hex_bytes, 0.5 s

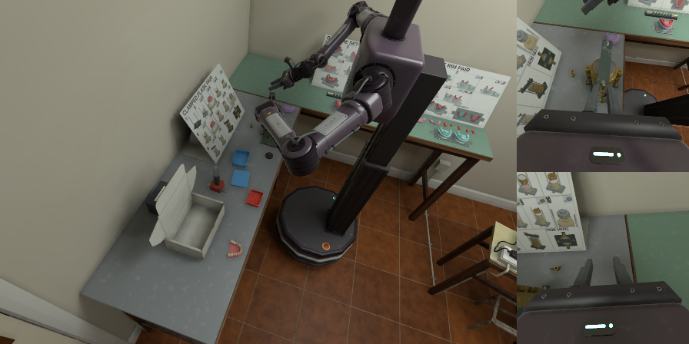R 147 881 1294, -74 64 19, 25 0 97, 38. L 133 852 984, 19 70 69, 96 0 -27, 15. Base. Camera 1039, 7 78 62, 100 -8 0

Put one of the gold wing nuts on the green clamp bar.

800800800800800800A888218058277FE7FA7F6FFC800800800
